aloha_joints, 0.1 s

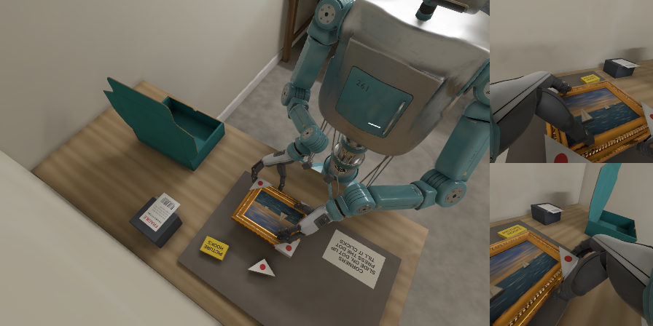R joints 22 6 -45 104 -29 -100 113, 481 -109 76, 47 19 -86, 40 -92 1, 77, tips 15 1 125, 21 94 125, 4 92 126. L joints 28 17 -38 94 19 -46 64, 545 29 93, 16 -65 -74, -98 -16 -8, 96, tips 16 13 122, 21 -104 125, 4 -106 125. Torso joints 398. Base. Camera 850 140 922, -38 -37 -85, -68 73 -1
[0.491, 0.300, -0.663, 1.646, 0.335, -0.812, 1.111, 1.00, 0.016, 0.013, 0.122, 0.021, -0.104, 0.125, 0.004, -0.106, 0.125, 0.380, 0.111, -0.782, 1.817, -0.505, -1.739, 1.965, 0.81, 0.015, 0.001, 0.125, 0.021, 0.094, 0.125, 0.004, 0.092, 0.126, 0.398, 0.000, 0.000, 0.000]

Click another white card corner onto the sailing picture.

[0.491, 0.299, -0.666, 1.637, 0.340, -0.813, 1.108, 1.00, 0.012, 0.013, 0.121, 0.021, -0.105, 0.124, 0.001, -0.105, 0.126, 0.386, 0.117, -0.767, 1.839, -0.492, -1.748, 1.949, 0.80, 0.015, 0.001, 0.125, 0.021, 0.092, 0.125, 0.004, 0.092, 0.126, 0.398, 0.000, 0.000, 0.000]
